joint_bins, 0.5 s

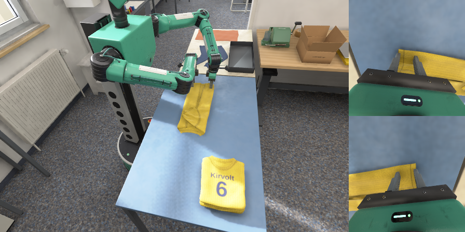R joints 72 -18 -104 83 -109 81 -84, 357 255 23, 4 1 -100, -17 99 0, 38. L joints 80 55 -108 111 77 -69 -111, 493 278 21, -5 -1 -100, 16 -99 0, 37. Torso joints 641. Base. Camera 756 -856 910, -32 61 -72, 92 39 -8

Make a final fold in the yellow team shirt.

126 128 126 126 127 126 127 88 127 128 128 127 127 129 127 86 128 128 128 128
